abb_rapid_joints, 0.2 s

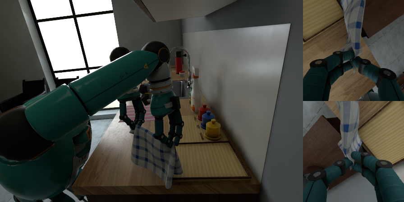R joints 140 69 -86 80 107 -103 -10, 568 -244 177, 10 -7 -99, 61 79 1, 0, tips 0 -11 145, 12 4 147, -12 4 146. L joints 142 32 -71 83 -69 84 -40, 444 -146 178, 11 -29 -95, -59 -79 18, 0, tips 0 6 144, 12 -7 145, -12 -7 146. Torso joints 378. Base. Camera 570 -633 456, -11 92 -37, 99 7 -11
T_ROB_R: MoveAbsJ [140.1,68.9,-86.1,80.4,107.0,-102.7,-10.2], vmax, fine, tool0;
T_ROB_R: g_MoveTo 0.0;
T_ROB_R: Set_thumb [0.0,-10.5,144.9];
T_ROB_R: Set_index [11.5,3.6,146.7];
T_ROB_R: Set_middle [-11.5,4.1,146.2];
T_ROB_L: MoveAbsJ [142.0,32.1,-70.6,82.6,-69.5,84.2,-39.5], vmax, fine, tool0;
T_ROB_L: g_MoveTo 0.0;
T_ROB_L: Set_thumb [0.0,5.9,144.4];
T_ROB_L: Set_index [11.5,-7.4,145.1];
T_ROB_L: Set_middle [-11.5,-7.1,146.4];
Set_torso [378.3];
Set_base [0.0,0.0,0.0];

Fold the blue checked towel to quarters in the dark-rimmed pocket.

T_ROB_R: MoveAbsJ [137.9,67.6,-85.1,74.3,101.6,-100.2,-26.8], vmax, fine, tool0;
T_ROB_R: Set_thumb [0.0,-0.6,140.3];
T_ROB_R: Set_index [11.5,-4.8,142.9];
T_ROB_R: Set_middle [-11.5,-2.4,143.5];
T_ROB_L: MoveAbsJ [142.2,27.6,-72.0,77.3,-73.2,77.8,-28.7], vmax, fine, tool0;
T_ROB_L: Set_thumb [0.0,-2.2,140.7];
T_ROB_L: Set_index [11.5,-2.7,143.4];
T_ROB_L: Set_middle [-11.5,0.0,143.5];
